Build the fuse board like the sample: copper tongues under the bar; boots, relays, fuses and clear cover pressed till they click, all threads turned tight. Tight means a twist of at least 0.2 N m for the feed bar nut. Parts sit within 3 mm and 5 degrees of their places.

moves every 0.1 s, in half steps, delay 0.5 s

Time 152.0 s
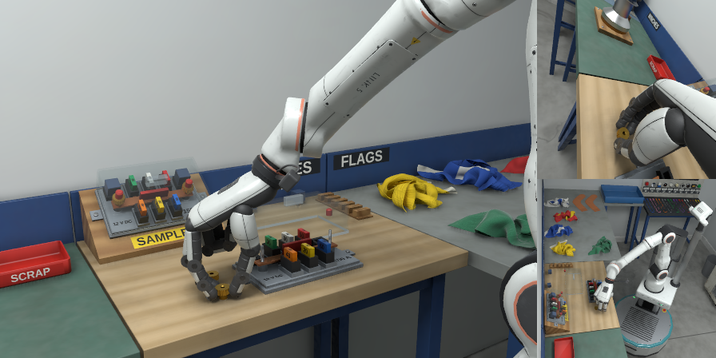C515 R478598448500600499401500511015t522547676i534583678m509583678r486557586l470557577e569479384

R588468572500538498500
R592474573500540498500
R592476573502540498500
R589482569502540498500
R585488568501538496500
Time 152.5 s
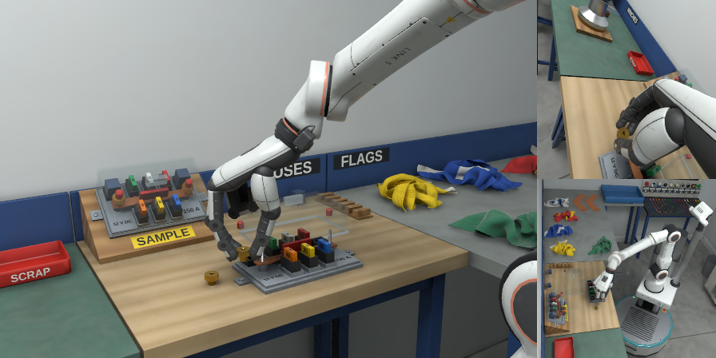C515 R489584457499600499404499528015t522547676i534583678m508583678r486559581l469559573e577478375

R574504560501532496500
R558520546502526498500
R532526525502514498500
R512526510
R502518502
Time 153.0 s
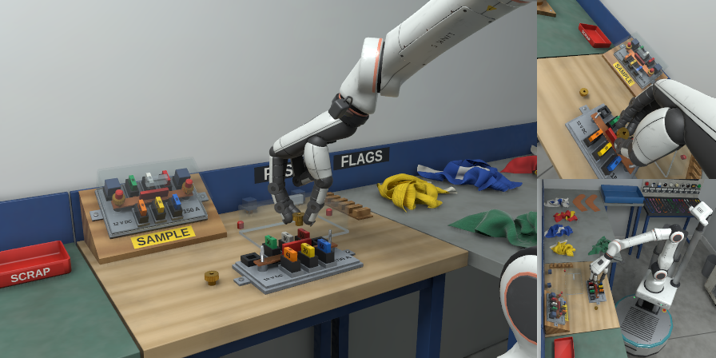C515 R516576478498600499423499564015t522547676i534583678m508583678r486560580l469560573e579479370

hold
hold
R500506498502502502500
R499512496504502501500
R500514498504500501500
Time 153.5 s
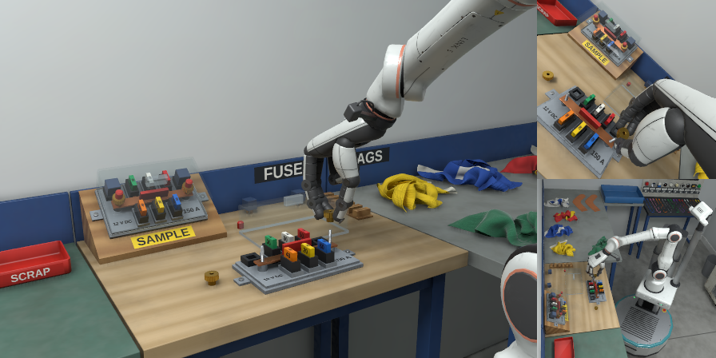C515 R526580486498600499434500575015t522547676i534583678m508583678r486560580l469560573e578478373

R500512498
R502514500
R500512500
hold
hold
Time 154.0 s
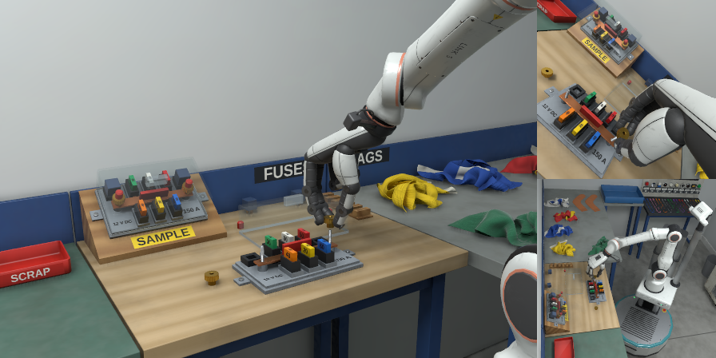C515 R526583486498600501434498575015t522547676i534583678m508583678r486560580l469560573e578478372

hold
R500508498
R500516498
R500520500
R500518500500502500500
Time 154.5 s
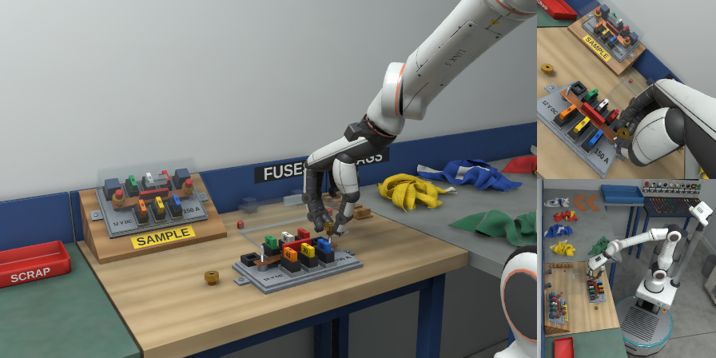C515 R526586486498600502434497575015t522547676i534583678m508583678r486560580l469560573e577478374

R500510498500510500500
R500502498500520500500
R500500498500526500500
R500500498500530500500
R500498498500530500500
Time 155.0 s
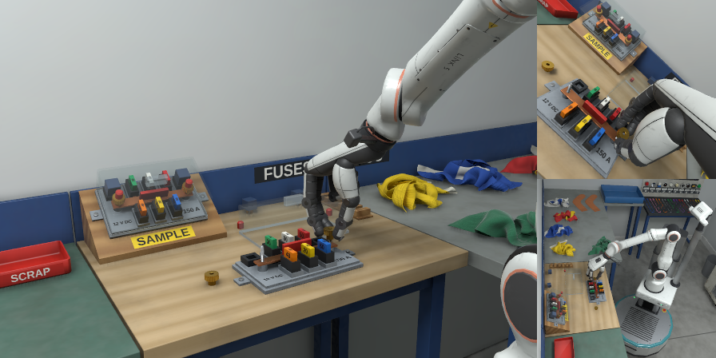C515 R526589486498600502434497575015t522547676i534583678m508583678r486560580l469560573e577478375

R498498498500528500500
R498500498502526498500
R498498498502526498500
R498498498500524500500
R500498498500514500500
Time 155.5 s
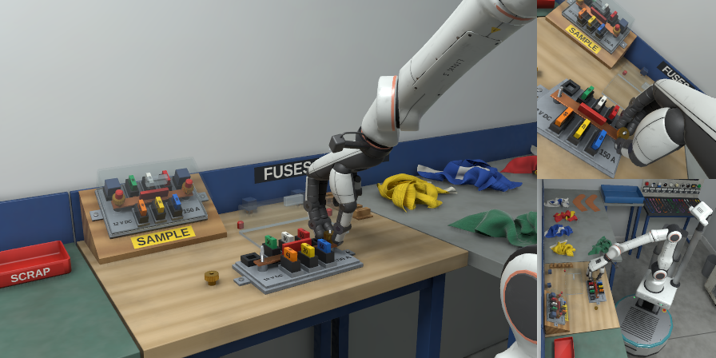C515 R526590486498600501450498586015t521547676i534583678m508583678r486560580l469560573e578478373

hold
hold
hold
Rt501506499i499496499m500497499
Rt500501500i500500501m500499500
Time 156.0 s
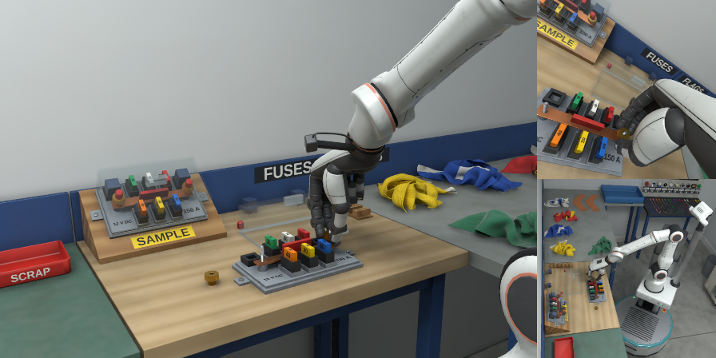C515 R526590486498600502473498596015t520547676i534583678m508583678r486560580l469560573e579478371

R498500498500502500500t500499500i500501500m500501500
Rt500499500i500502500m500502500
Rt500498499i500502499m500502499
Rt501497500i500503500m500503500
Rt501491500i500510500m500510500r500500504l501497503
Ri499511500m500513500r500498505l500498504
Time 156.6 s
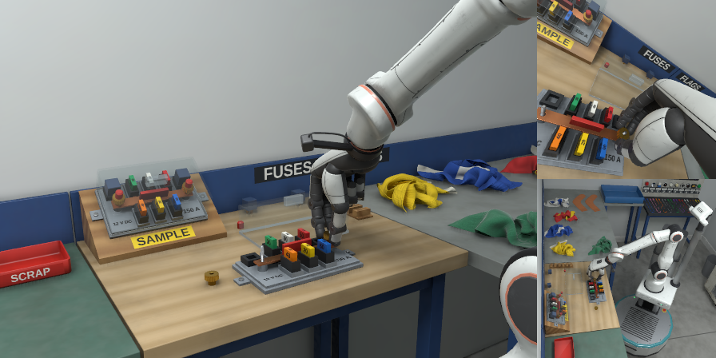C515 R526590486498600502475498597016t520546676i534584679m508584678r486560580l469560573e579478371

Rt501495501m500508500r500496506l501497508
Rr500498508l500499505
Rm501499500
Rr500501505l501500502
Rr500500503l501500502
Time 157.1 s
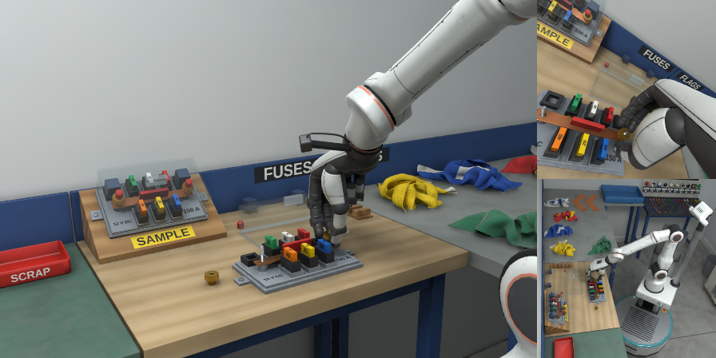C515 R526591486498600502475498597031t521539676i534591678m508592678r486560582l469558574e579478371

Rr500500503l501500502
R500498502500498500500l500500502
R499496504498496498500
R497496505498494498500l501499502
R497498505498494498500
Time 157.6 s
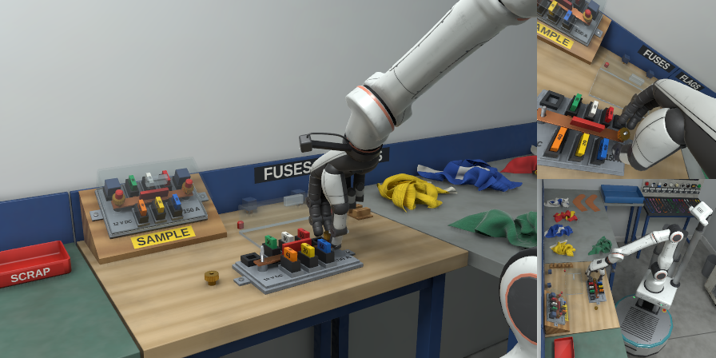C515 R526591486498600502475498597039t521536677i533597678m509597678r486557592l469556582e579478371

R497498509498496498500
R496498515
R491500518
R481500519t500501499
R474498518
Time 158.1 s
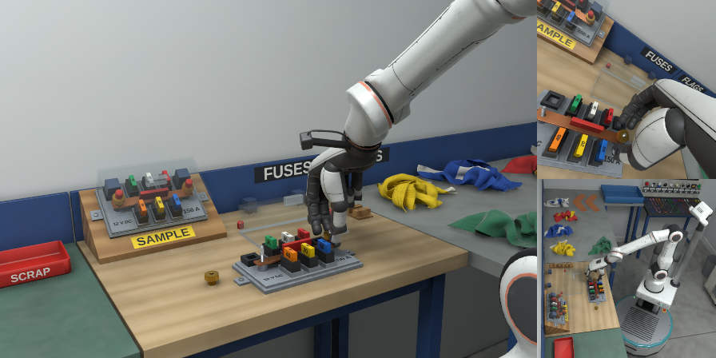C515 R525590487499600501472499596039t521536677i533597678m509597678r486557594l470556584e578478372

R476498518t501509498
R487498520t500513498
R497498523t498515498
R507498521t495514498
R517500518t494508498
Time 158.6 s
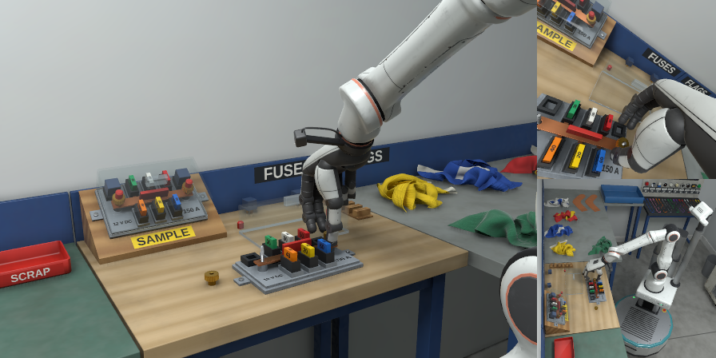C515 R523590490500600499471501596048t521527678i533597678m509597678r486557594l470555585e576478377

R524500513t490506498
R527500506t489499500m499502500
R524500496t492494501
R519500489t496491502
R513500482t499490502
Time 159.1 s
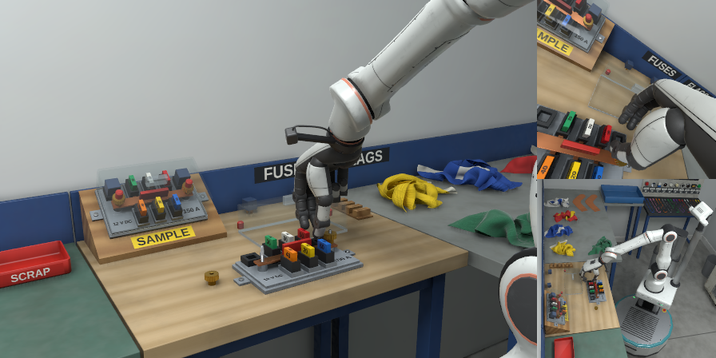C515 R520590495500600500472500596034t529541676i533597678m509595678r486557594l470555585e574479381

R505502477t502489502m501500500
R494502477t504488503
R485502478t507489503
R478502485t511492502
R472500492t513498501
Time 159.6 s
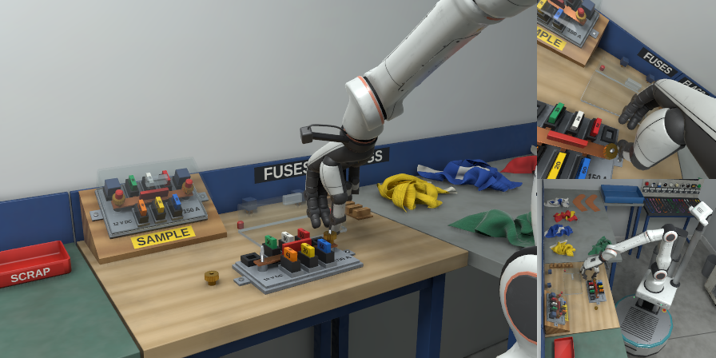C515 R526590496500600500471500596030t516545674i533597678m508597678r486557594l470555585e575479380

R472498502t513505500
R477498511t509510499
R486498516t505513499
R497498519t500512498
R507498519t497509499
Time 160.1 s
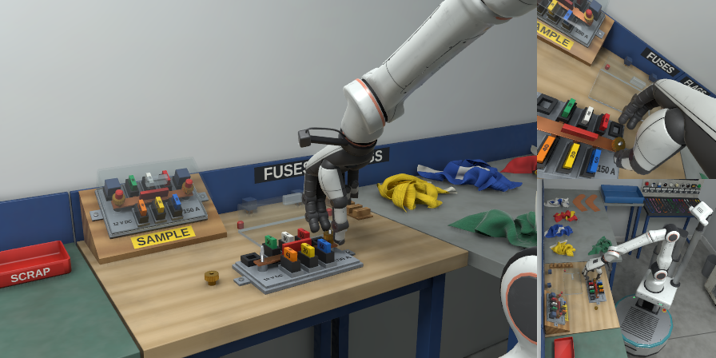C515 R524590491500600500470500596050t515525678i533597678m509597678r486557594l470555585e576478377

R515500516t495506499
R520500509t492502500
R525500504t490498500
R526502496t489494501
R522504487t490490501
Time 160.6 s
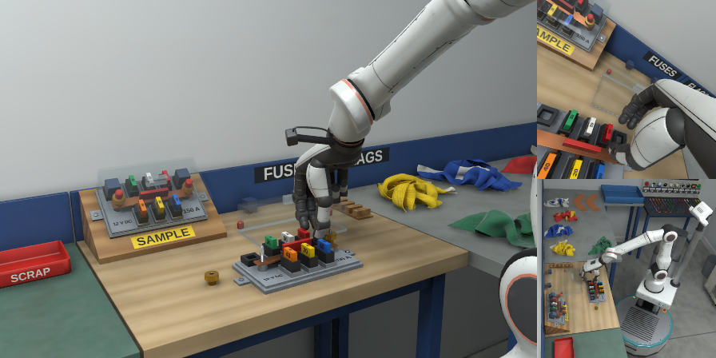C515 R520590495500600500471500596036t530539676i533597678m509597678r486557594l470555585e574479382

R515504481t493487502
R507504477t496484503
R494504475t501484503
R484502476t505486503
R477500483t509492502
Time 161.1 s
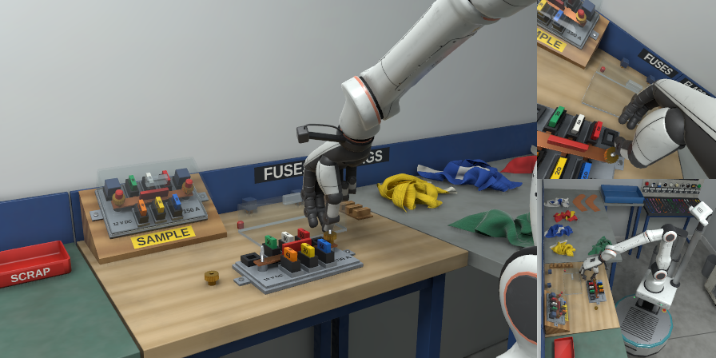C515 R525590497500600500471500596027t522548674i533597678m509597678r486557594l470555585e574479381

R475498494t511499501
R474500502t510505500
R479500509t508510499
R486498516t505513499
R497498521t502514498
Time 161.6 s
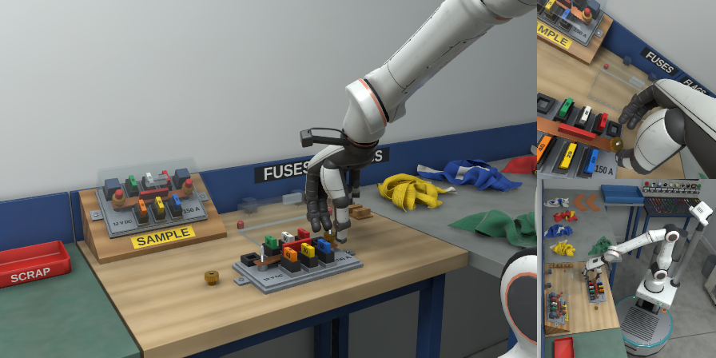C515 R525590492500600500471500596048t512527677i533597678m509597678r486557594l470555585e576478378

R505498521t498513498
R515498518t495511498
R522498511t492506499
R525498506t488503499
R526500498t488497500
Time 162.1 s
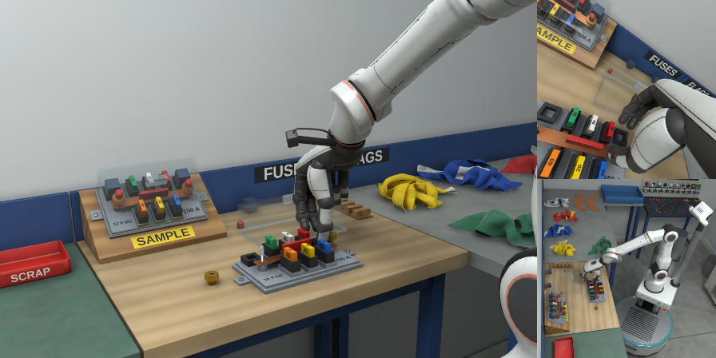C515 R520591493500600500471500596046t527529678i533597678m509597678r486557594l470555585e575479380

R522504487t491492501
R513502482t494489502
R505502477t497486503
R494502477t501485503
R485504478t504486503
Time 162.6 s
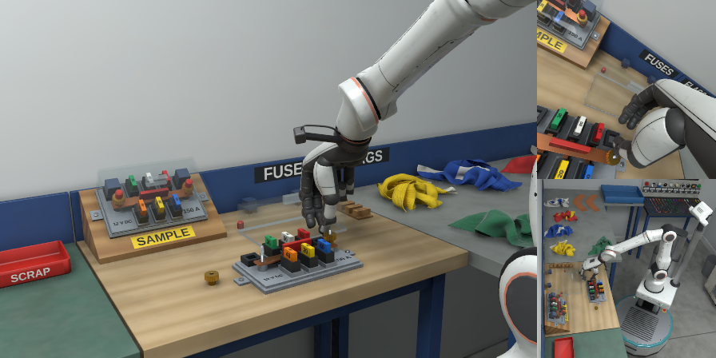C515 R524590497500600500471500596028t524547674i533597678m509597678r486557594l470555585e574479382

R477502483t509491502
R474500492t513497502
R474498502t514504501
R477498510t511509500
R484498517t506513499
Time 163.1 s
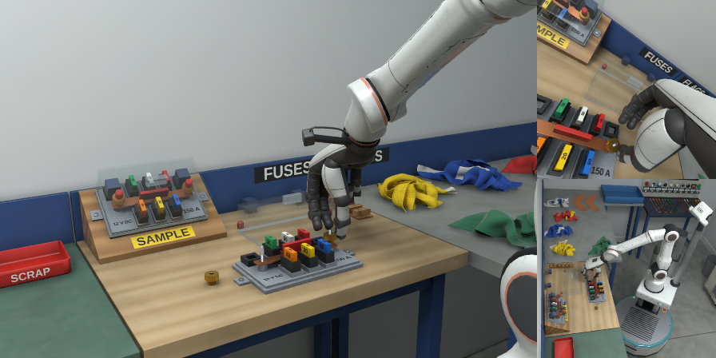C515 R526590493500600500470500596040t510535676i533597678m509597678r486557594l470555585e576478378

R497498519t501513498
R507498519t498511498
R515498516t495507499
R520500511t492504499
R525500506t489502500
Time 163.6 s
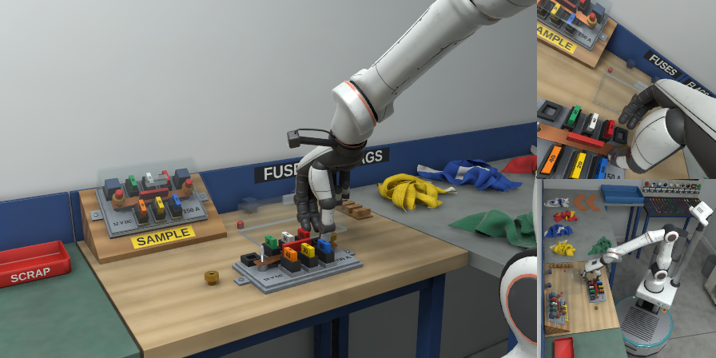C515 R520591493500600500471500596046t528529678i533597678m509597678r486557594l470555585e574479380

R528500498t487497500
R522502487t490492501
R515504480t493488502
R505504477t497486502
R499504480t501484503
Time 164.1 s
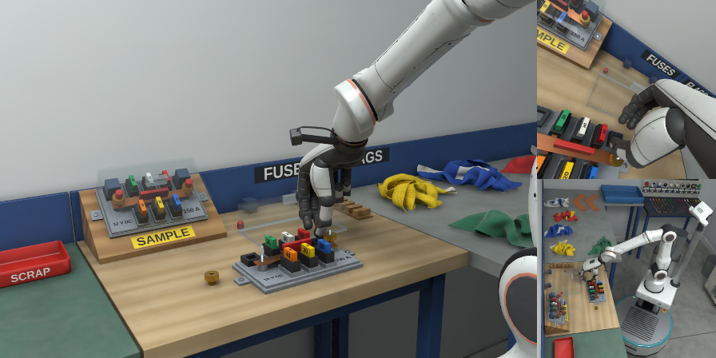C515 R523591497500600500471500596030t529545675i533597678m509597678r486557594l470555585e574479382

Rt504486503
Rt508491502
R497498496t509496501
Rt510500501
Rt510503500
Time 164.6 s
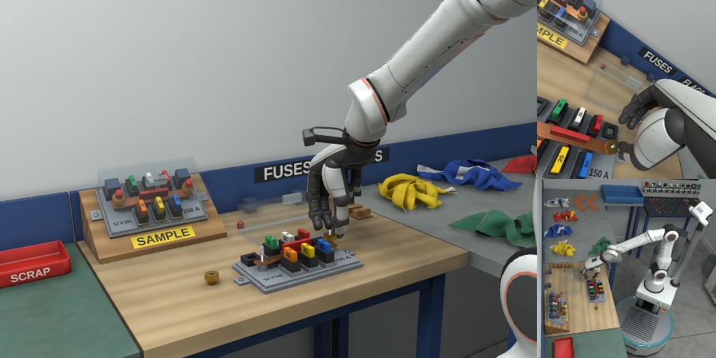C515 R527590494500600500471500596035t513541675i533597678m509597678r486557594l470555585e575478379

Rt509506500
Rt509508499
R491498497t508510499
R485498492t508512499
R476498489t509514499
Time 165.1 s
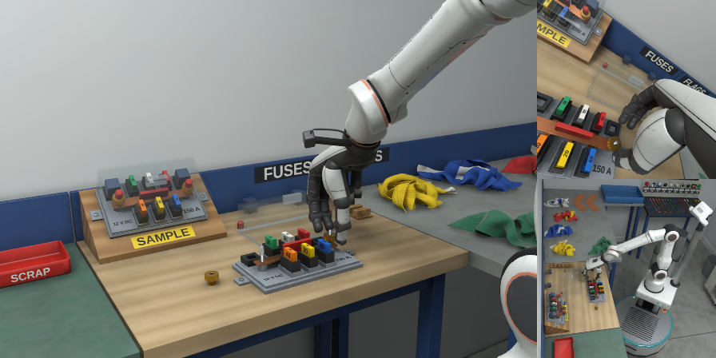C515 R527591493500600500470500595049t518527678i533597678m509597678r486557594l470555585e576478378

R473498494t509516498
R474496502t506517497
R479498511t501516497
R484498517t497512498
R493498519t495505499
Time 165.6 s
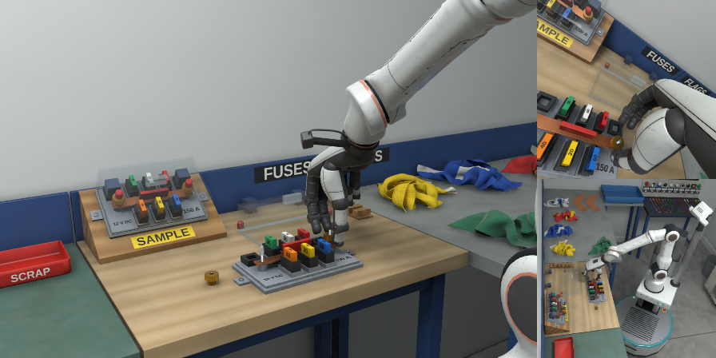C515 R525591491500600500470500595049t520527678i533597678m509597678r486557594l470555585e576478378

R501498518t495500500
R507498519t496493501
R514500514t497491502
R520500511t496490502
R525500502t495490502
